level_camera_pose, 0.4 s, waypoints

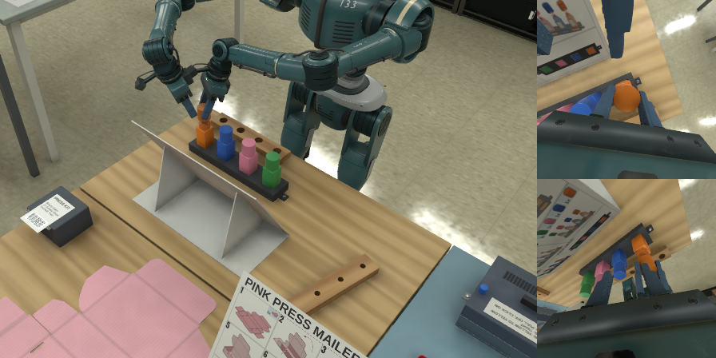R -183 982 1280, 31 94 14, -44 1 90, 51. L -149 1045 1347, -33 94 -11, -27 2 96, 39. Base. Camera 2050, 3 70 71, 100 -4 0
R454745570531594514456501590051 L463761587467594489473502596039 B500500500

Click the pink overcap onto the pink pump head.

L463768587467594489473502596030
